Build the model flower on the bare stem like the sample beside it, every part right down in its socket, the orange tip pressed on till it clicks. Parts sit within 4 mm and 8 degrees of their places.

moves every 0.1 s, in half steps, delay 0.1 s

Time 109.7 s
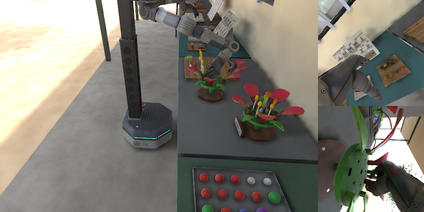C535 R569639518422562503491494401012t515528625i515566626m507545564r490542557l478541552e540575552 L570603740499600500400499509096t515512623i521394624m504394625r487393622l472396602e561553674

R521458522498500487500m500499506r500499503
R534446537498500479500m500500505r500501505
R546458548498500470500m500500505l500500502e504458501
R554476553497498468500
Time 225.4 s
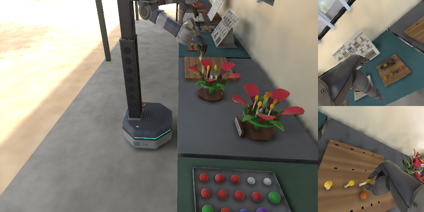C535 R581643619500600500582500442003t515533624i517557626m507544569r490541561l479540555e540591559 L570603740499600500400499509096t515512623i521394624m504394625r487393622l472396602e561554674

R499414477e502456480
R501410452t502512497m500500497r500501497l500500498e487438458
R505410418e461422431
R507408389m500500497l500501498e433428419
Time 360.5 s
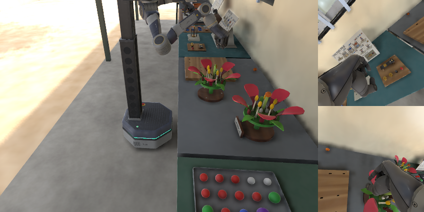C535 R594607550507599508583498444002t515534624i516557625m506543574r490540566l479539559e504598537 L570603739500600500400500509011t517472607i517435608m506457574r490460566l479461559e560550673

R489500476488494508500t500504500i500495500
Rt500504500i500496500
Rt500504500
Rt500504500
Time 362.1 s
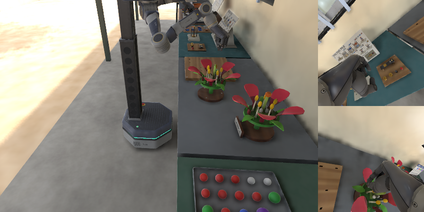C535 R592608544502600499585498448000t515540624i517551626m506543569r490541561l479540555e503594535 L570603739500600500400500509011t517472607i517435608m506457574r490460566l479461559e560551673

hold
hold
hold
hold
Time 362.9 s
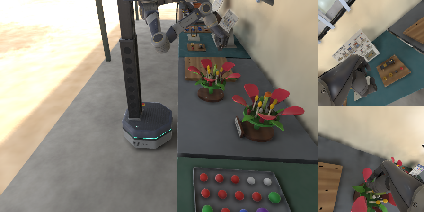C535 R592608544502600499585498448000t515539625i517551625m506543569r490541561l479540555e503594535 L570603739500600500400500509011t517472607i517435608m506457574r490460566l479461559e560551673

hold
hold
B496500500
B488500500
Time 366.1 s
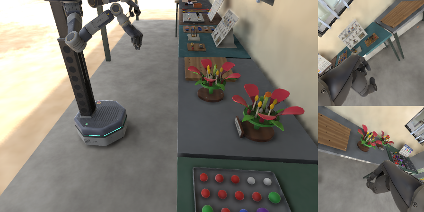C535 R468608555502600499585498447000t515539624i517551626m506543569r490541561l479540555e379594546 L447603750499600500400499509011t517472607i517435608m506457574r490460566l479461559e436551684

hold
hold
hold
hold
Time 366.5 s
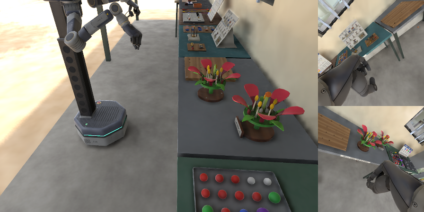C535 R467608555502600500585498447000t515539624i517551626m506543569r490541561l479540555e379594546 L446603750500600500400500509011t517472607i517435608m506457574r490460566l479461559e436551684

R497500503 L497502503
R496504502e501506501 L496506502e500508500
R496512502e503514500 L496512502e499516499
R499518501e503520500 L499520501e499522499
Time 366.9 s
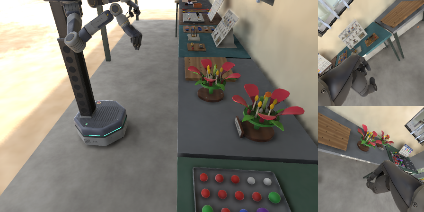C535 R467609555502600499585498447000t515539624i517551626m506543569r490541561l479540555e378595546 L446604750500600500400500509011t517472607i517435608m506457574r490460566l479461559e436551684

R499524501e503526500 L499526501e499528499
R499530501e503532500 L499532501e499534499
R497538503e503540500 L497538503e499540499
R499542501e503544500 L497542503e500544500
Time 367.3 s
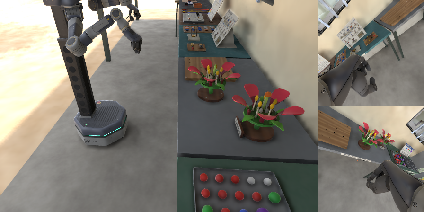C535 R467617555502600499585498447000t515539624i517551626m506543569r490541561l479540555e378603546 L446612750500600500400500509011t517472607i517435608m506457574r490460566l479461559e436559684

R499546501e501546501 L497548503e500548500
R499552501e499550504 L499554501e501550499
R497546503e500544503 L499548501e501546499
R497538503e500538500 L499540501e499540499
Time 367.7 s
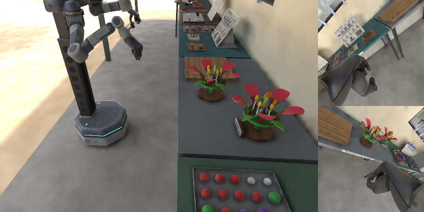C535 R468626555502600500585498447000t515539624i517551626m506543569r490541561l479540555e378611547 L446622750499600500400500509011t517472607i517435608m506457574r490460566l479461559e436567684

R497536503e503538500 L497538503e499538499
R499538501e503540500 L497540503e499540499
R499538501e503542500 L499540501e499544499
R499542501e501544501 L499544501e500546497
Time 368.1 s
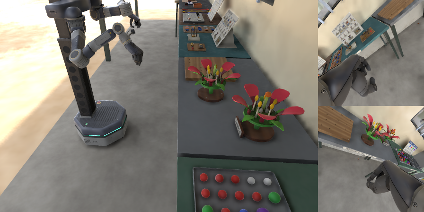C535 R468635555502600499585498447000t515539624i517551626m506543569r490541561l479540555e378620547 L446631750500600500400500509011t517472607i517435608m506457574r490460566l479461559e436576684

R497542503e501542501 L499542501e499544499
R497542503e500542500 L497542503e500542500
R497538500e503540500 L497540503e499542499
R499540501e503542500 L499542501e499544499
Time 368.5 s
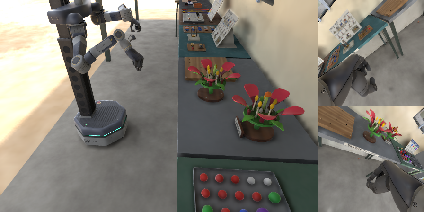C535 R467645555502600499585498447000t515539624i517551626m506543569r490541561l479540555e378630547 L446640750500600500400500509011t517472607i517435608m506457574r490460566l479461559e436586684

R499542501e501544501 L499544501e500546497
R499540501e501542501 L499542501e499544499
R499538501e503540500 L497540503e499540499
R497540503e503542500 L497542503e499542499
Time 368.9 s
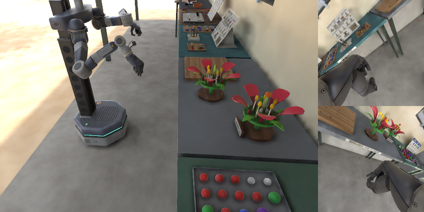C535 R468654555502600499585498447000t515539624i517551626m506543569r490541561l479540555e378639547 L446650750500600500400500509011t517472607i517435608m506457574r490460566l479461559e436595684

R497540503e503542500 L499540501e499544499
R499542501e501544501 L499542501e500546497
R499540501e501542501 L497542500e500544497
R499538501t500503499e501540501 L497540500e499540499
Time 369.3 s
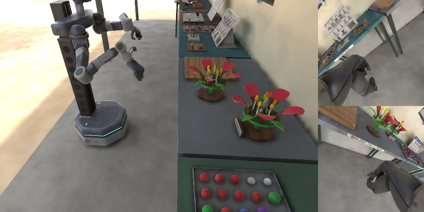C535 R467664555502600499585498447000t515539624i517551626m506543569r490541561l479540555e378649547 L446659750500600500400500509011t517472607i517435608m506457574r490460566l479461559e436604684

R499536501e501538499 L499538501e499538499
R499540501e501540499 L499542501e500542500
R499542501e501544501 L499544501e500546500
R497540500e501542501 L499540501e500542500
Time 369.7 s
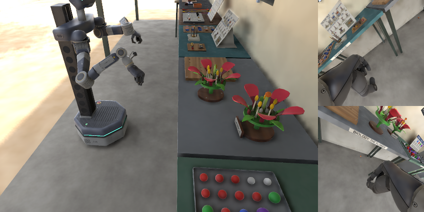C535 R468674555502600499585498447000t515539624i517551626m506543569r490541561l479540555e378660547 L446669750500600500400500509011t517472607i517435608m506457574r490460566l479461559e436616684

R499536501e503538500 L497536503e499540499
R499540501e501540499 L497540503e500542500
R499542501e501544501 L499544501e499544499
R499540501e501542501 L499542501e499542499
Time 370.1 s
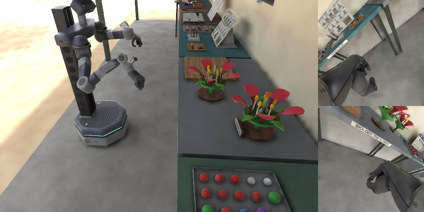C535 R468682555502600499585498447000t515539624i517551626m506543569r490541561l479540555e378667547 L446677750500600500400500509011t517472607i517435608m506457574r490460566l479461559e436622684

R499540501e501540501 L499542501e499542499
R497538503e500540500 L499540501e499542499
R497538500e503540500 L499540501e499542499
R499538501e503542500 L499540501e499544499
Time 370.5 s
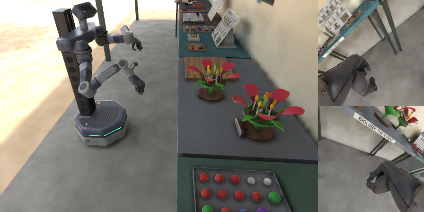C535 R467691555502600499585498447000t515539624i517551626m506543569r490541561l479540555e378676547 L446686750500600500400500509011t517472607i517435608m506457574r490460566l479461559e436632684

R499542501e501544501 L499542501e499546499
R499540501e501542501 L499542501e499544499
R499540501e500540500 L499542501e499542499
R499536501e503538500 L499538501e499540499
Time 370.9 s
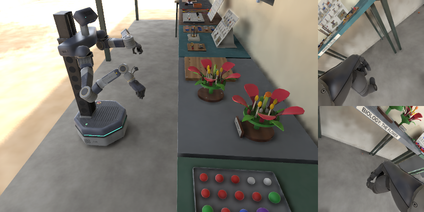C535 R467700555502600499585498447000t515539624i517551626m506543569r490541561l479540555e378685547 L446695750500600500400500509011t517472607i517435608m506457574r490460566l479461559e436641684

R499530501e504536498 L499532501e499536499
R499522501e504528498 L499524501e499530499
R499516501e503520500 L497518500e499522499
R499510501e501512501 L497512500e496514499
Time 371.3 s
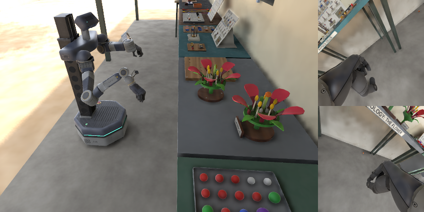C535 R467706555502600499585498447000t515539624i517551626m506543569r490541561l479540555e379693546 L446702750500600500400500509011t517472607i517435608m506457574r490460566l479461559e436649684

R499506501
L499502501
hold
hold
L499504501
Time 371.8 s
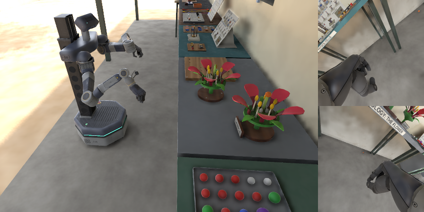C535 R467707555502600499585498447000t515539624i517551626m506543569r490541561l479540555e379694546 L446703750500600500400500509011t517472607i517435608m506457574r490460566l479461559e436650684

R499506501e500508500 L499508501e500510500
R499518501e500518500 L499518501e500520500
R499528501e500530500 L499528501e500530500
R499534501e501538501 L499536501e500538500
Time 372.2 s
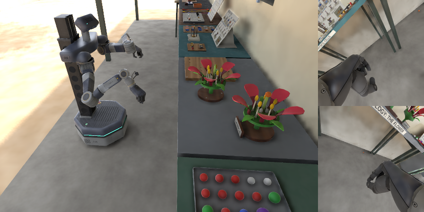C535 R467710555502600499585498447000t515539624i517551626m506543569r490541561l479540555e379696546 L446705750500600500400500509011t517472607i517435608m506457574r490460566l479461559e436652684

R499542501e500544503 L499544501e500542500
R499548501e497546503 L499550501e500544500
R497544500e499542501 L499544501e500544500
R499538501e500538500 L499538501e500542500
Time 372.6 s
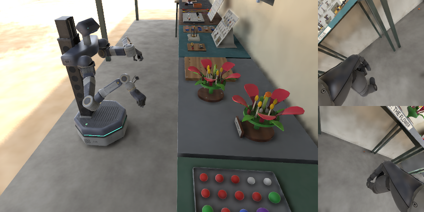C535 R467720555502600499585498447000t515539624i517551626m506543569r490541561l479540555e378708547 L446716750500600500400500509011t517472607i517435608m506457574r490460566l479461559e436663684

R499536501e503538500 L499538501e500540500
R499538501e503540500 L499542501e499540499
R499540501e503542500 L499542501e499542499
R500540500e501542501 L499542501e499544499
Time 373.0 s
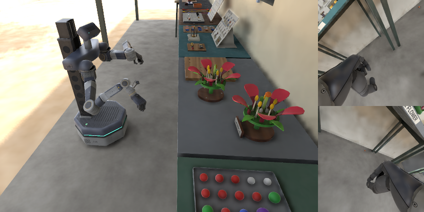C535 R467728555502600499585498447000t515539624i517551626m506543569r490541561l479540555e378714547 L446724750500600500400500509011t517472607i517435608m506457574r490460566l479461559e436670684

R500538500e501540501 L499538501e499542499
R499540501t500504499e500540500 L499540501e500542500
R499542501i500497499e500542500 L499542501e499542499
R499542501e501544501 L499544501e499544499
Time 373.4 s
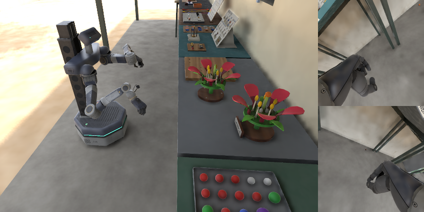C535 R467738555502600499585498447000t515539624i517551626m506543569r490541561l479540555e378726547 L446734751500600500400500509011t517472607i517435608m506457574r490460566l479461559e436682684

R499540501e501544501 L500542500e499544499
R499538501e501542501 L500542500e499544499
R499538501e500540500 L499540501e499542499
R499538501e501540499 L499538501e500540500
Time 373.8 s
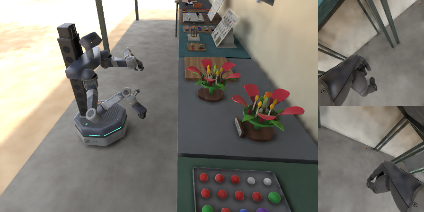C535 R467748555502600499585498447000t515540624i517551626m506543569r490541561l479540555e378735547 L446743750500600500400500509011t517472607i517435608m506457574r490460566l479461559e436691684

R499540501e500542500 L499540501e500542500
R500538500e501540501 L499540501e499542499
R500536500e500540500 L497540500e499540499
R499536501e500540500 L499538501e499540499
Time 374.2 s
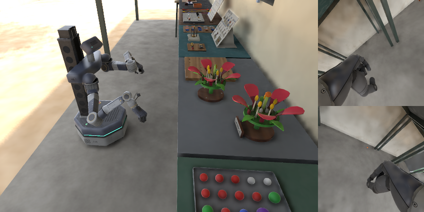C535 R468756555502600499585498447000t515540624i517551626m506543569r490541561l479540555e378744547 L446752751500600500400500509011t517472607i517435608m506457574r490460566l479461559e436700684

R499534501e501538499 L500536500e499540499
R499526501e504532498 L500528500e499534499
R500516500e504520498 L499516501e499522499
Rt501503499 L499506501
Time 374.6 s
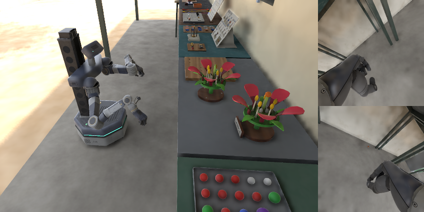C535 R467763555502600500585498447000t515540624i517551626m506543569r490541561l479540555e379750546 L446759750500600500400500509011t517472607i517435608m506457574r490460566l479461559e436707684

hold
hold
Rt500503499
R497500500
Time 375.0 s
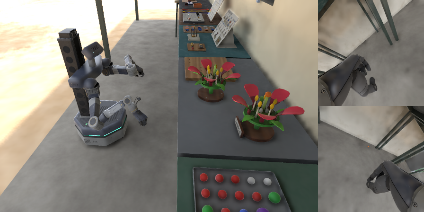C535 R468764555502600499585498447000t515539624i517551626m506543569r490541561l479540555e379750546 L446759750500600500400500509011t517472607i517435608m506457574r490460566l479461559e436707684

Ri501497499
B500497502
B501492506
B502486511
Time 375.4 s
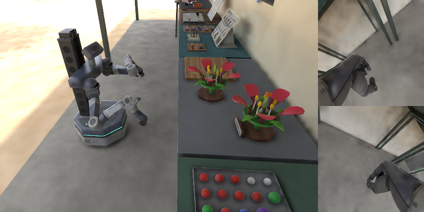C535 R468764555502600499585498448000t515539624i518551625m506543569r490541561l479540555e379751546 L445759750500600500400500509011t517472607i517435608m506457574r490460566l479461559e436707684

B503480515
B504474520
B505468524
B506463528
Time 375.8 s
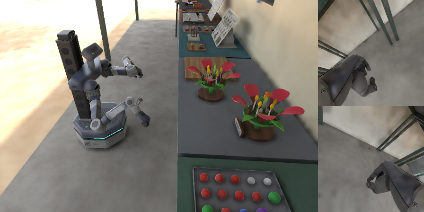C535 R474764552502600499588498452000t515539624i518551625m506543569r490541561l479540555e385751539 L442759746500600500400500504011t517472607i517435608m506457574r490460566l479461559e436707680

B507459531
B507455535
B508450538
B509446541
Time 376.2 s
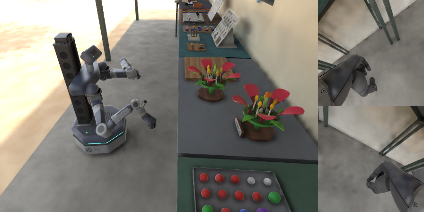C535 R486764546502600500592498461000t515539624i518551625m506543569r490541561l479540555e398751526 L435759736500600500400500494011t517472607i517435608m506457574r490460566l479461559e436707670

R500500500 B510442544
B511439547
B512436550
B512433551
